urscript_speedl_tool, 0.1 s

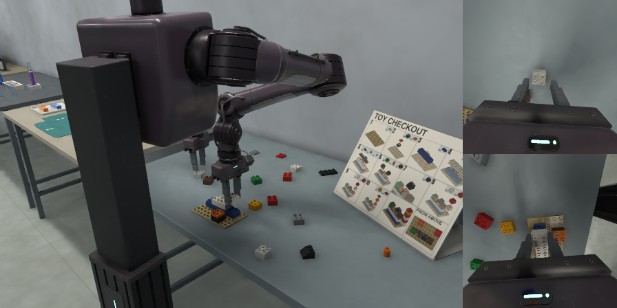R -36 585 1115, 0 100 -1, -73 0 -69, 30. L -165 608 1435, 1 100 0, 46 0 89, 44. Base. Camera 658, -3 37 93, 100 7 0

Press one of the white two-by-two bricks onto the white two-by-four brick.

speedl(in_tool([-0.002, 0.000, 0.064, 0.00, 0.00, 0.00]), a=5) # right
rq_move(255) # right
speedl(in_tool([0.007, -0.006, 0.070, 0.00, 0.00, 0.00]), a=5) # left
rq_move(152) # left
set_base([0.000, 0.000, 0.00])
